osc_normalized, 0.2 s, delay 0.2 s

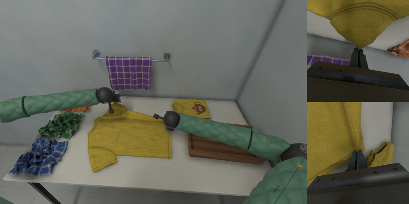R 785 -237 22, 64 0 -77, 77 0 64, 5. L 881 117 104, 71 0 -71, 0 100 0, 3. Base. Camera 106 -163 745, 77 3 -64, 5 -100 2

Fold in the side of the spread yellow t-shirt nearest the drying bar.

[0.000, 0.000, 0.000, 0.000, 0.000, 0.000, 0.87, -0.167, -0.002, -0.006, 0.000, 0.000, 0.000, 1.00, 0.000, 0.000, 0.000]
